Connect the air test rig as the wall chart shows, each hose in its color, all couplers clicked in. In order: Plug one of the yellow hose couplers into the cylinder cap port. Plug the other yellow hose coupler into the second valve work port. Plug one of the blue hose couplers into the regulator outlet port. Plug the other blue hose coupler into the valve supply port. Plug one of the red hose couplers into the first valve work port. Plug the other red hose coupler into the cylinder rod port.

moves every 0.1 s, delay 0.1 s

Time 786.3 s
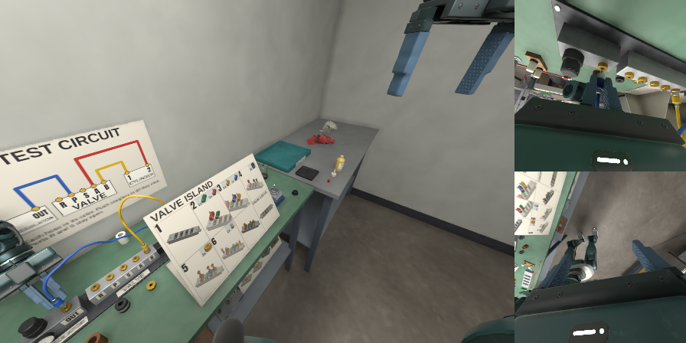C534 R565512322500600500599500513110e602485262 L376628295557576468548501588014e369553249

L499507499500500501500
L500509498
hold
hold
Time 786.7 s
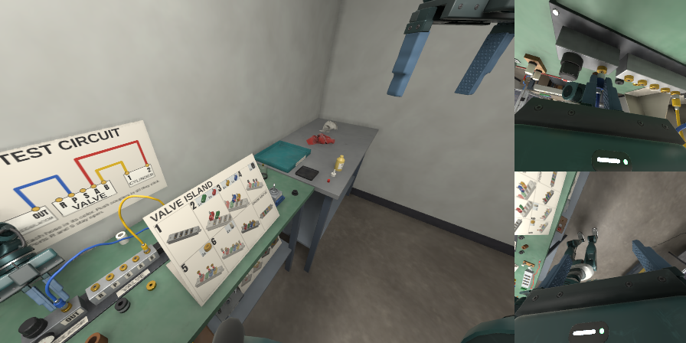C534 R565512322500600500599500513110e602485262 L376629295557576468548501588014e369554250

hold
L500507498
L499508498
L499509498
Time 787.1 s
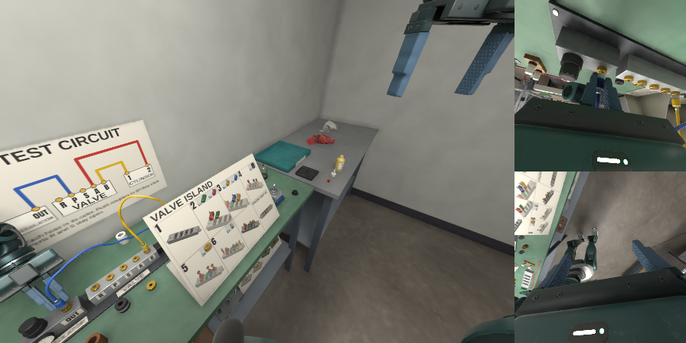C534 R565512322499600500599501513110e602485262 L376629295557576468548501588014e369554250

L500510498
L500510498
hold
L500504499
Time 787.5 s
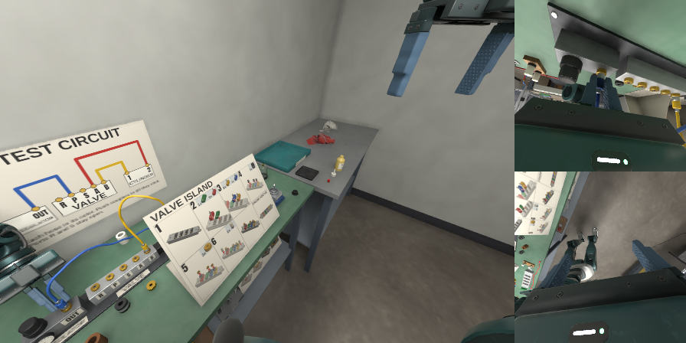C534 R565512322500600500599500513110e602485262 L376630295557576468548501588014e369555250

L500502499
L500500500
L501499500500500500500
hold
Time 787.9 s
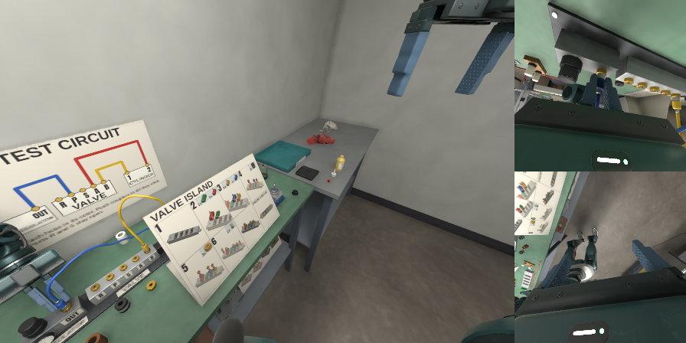C534 R565512322500600500599500513110e602485262 L376630295557576468548501588014e369554250

hold
hold
L501499500500500499510
hold
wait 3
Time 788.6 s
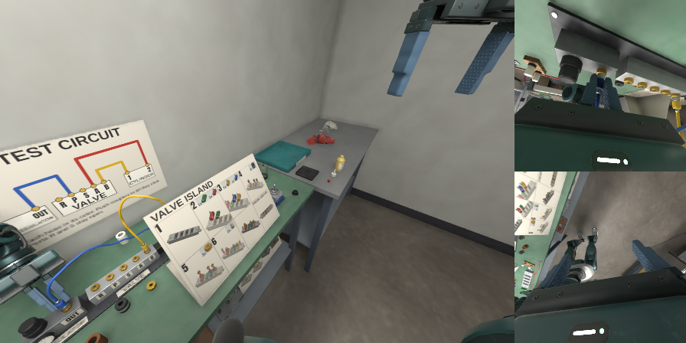C534 R565512322500600500599500513110e602485262 L376630295557576468548501588014e369554250

hold
hold
L499500500
L498499500501501501500
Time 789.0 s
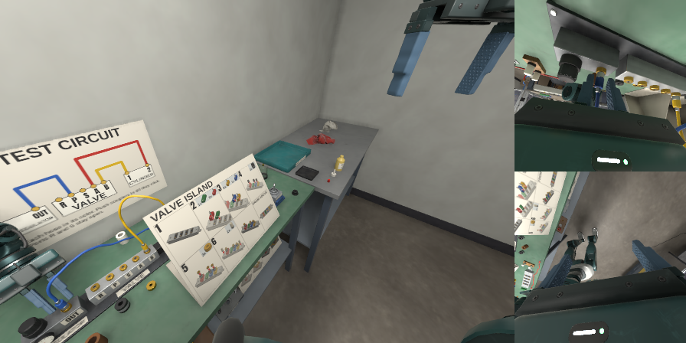C534 R565512322500600500599500513110e602485262 L376630295557576468548501588024e369554250

L497498501502501502500
L495495504504502504500
L494492507507504506500
L495491511512508507500
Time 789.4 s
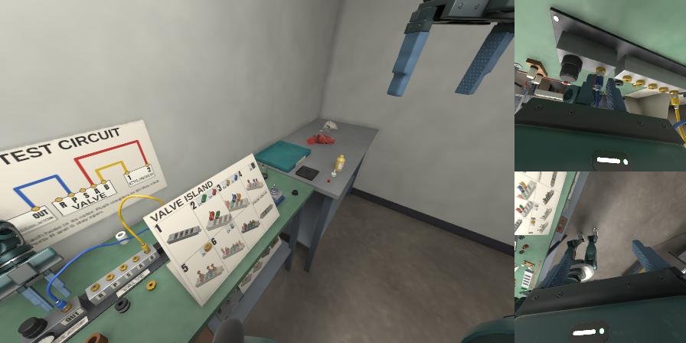C534 R565512322500600500599500513110e602485262 L375628296553580471550499586024e368553249

L497491516517513506500
L503492521521518504500
L511496526524523502500
L516499530525526500536e500496501
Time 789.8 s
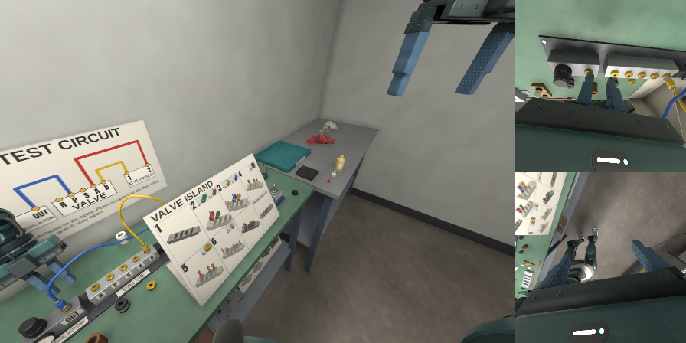C534 R565512322500600500599500513110e602485262 L375625304541590484569481570024e367550244

L520501533525527499500
L522501538523526500500
L522502543519525503500
L522502548516523505500
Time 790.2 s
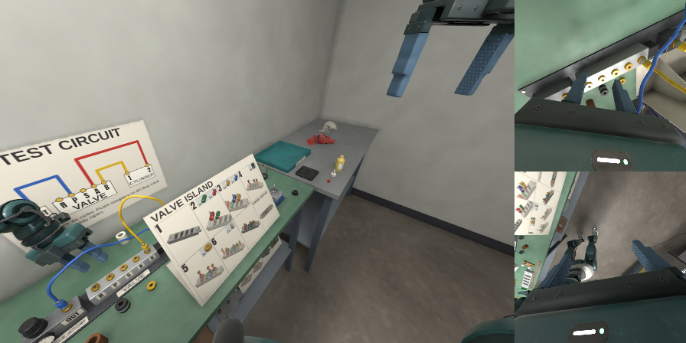C534 R565512322500600500599500513110e602485262 L385625323536593502591464520056e369550251

L522502552514521506500
L522502555512520508500
L521502556512520509500
L521502556512520508500e529503542
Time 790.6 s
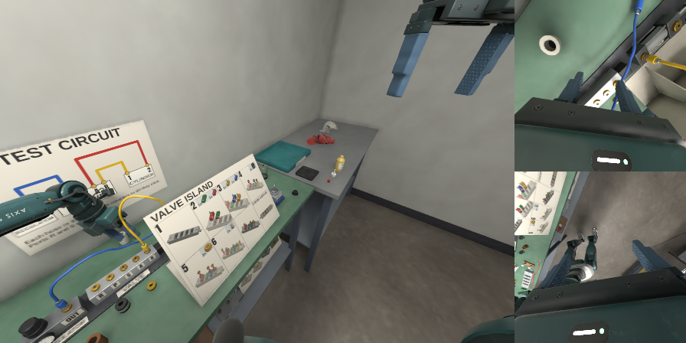C534 R565512322500600500599500513110e602485262 L394626343529595509595472488060e375553264

L521503554512519508500
L522504550512517508500
L521508542512515508500
L519511530510512506500
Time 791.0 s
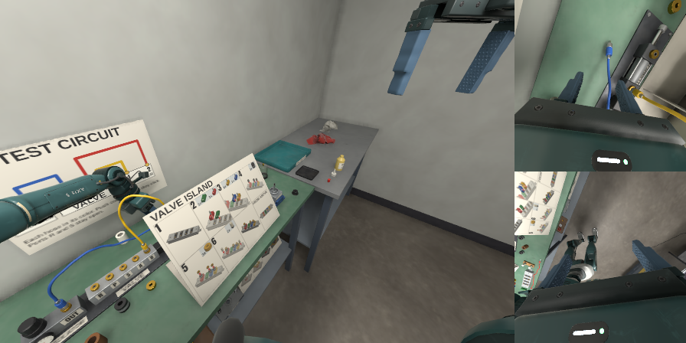C534 R565512322500600500599500513110e602485262 L404627366522596519589488457060e389555282

L516512519509508504500
L511510511507504503500
L507508504504502501500
L504505500502501500500
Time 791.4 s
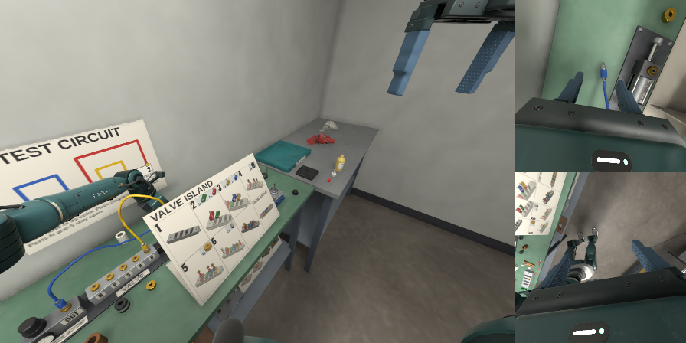C534 R565512322500600500599500513110e602485262 L410632374519594528584499446060e396558287

hold
L499500500
hold
hold
